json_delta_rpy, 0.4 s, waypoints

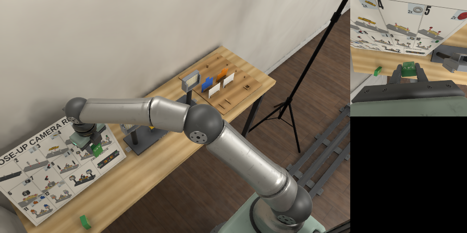R 625 318 214, 6 1 -100, 22 -98 0, 35. Base. Camera 88 425 1060, 42 -39 -82, -67 -74 1

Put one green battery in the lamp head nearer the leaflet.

{"arm": {"position": {"x": 34.8, "y": -120.2, "z": 85.5}, "rotation": {"roll": -0.1, "pitch": 0.2, "yaw": -8.8}, "grip": 0.21}}
